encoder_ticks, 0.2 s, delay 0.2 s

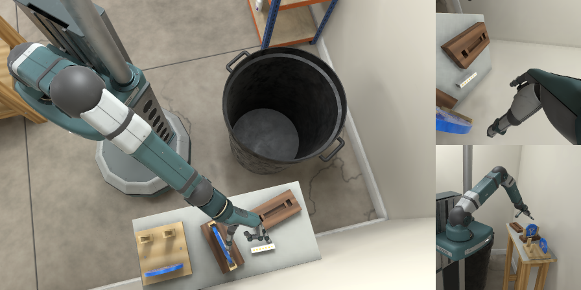R joints -84 49 90 -19 -64, 157 724 1067, 60 50 -63, -65 76 0, 71, tips 15 -11 123, 16 105 124, 6 44 74. Torso joints 773. Base. Camera 166 634 1994, -22 -14 -97, -52 86 -1
1090,2605,3069,1837,1317,71,15,-11,123,16,105,124,6,44,74,773,0,0,2048

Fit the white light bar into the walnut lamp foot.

1049,2745,2979,1787,1318,71,15,-12,123,16,105,124,6,44,74,773,0,0,2048
